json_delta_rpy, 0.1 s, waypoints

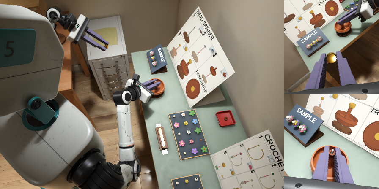R 549 -38 878, 84 -5 -54, -6 -100 0, 13. L 496 245 1004, 35 -71 -61, -93 -33 -15, 24. Base. Camera 73 -388 1813, 35 34 -87, 64 -76 -4

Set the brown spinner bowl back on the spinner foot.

{"right": {"position": {"x": 0.1, "y": 0.1, "z": 0.0}, "rotation": {"roll": 0.1, "pitch": 0.3, "yaw": 0.0}, "grip": 0.45}, "left": {"position": {"x": 0.4, "y": -1.1, "z": -0.4}, "rotation": {"roll": 0.6, "pitch": 0.2, "yaw": 0.0}, "grip": 0.00}, "base": {"forward": -0.3, "left": 0.0, "turn_left": 0.0}}
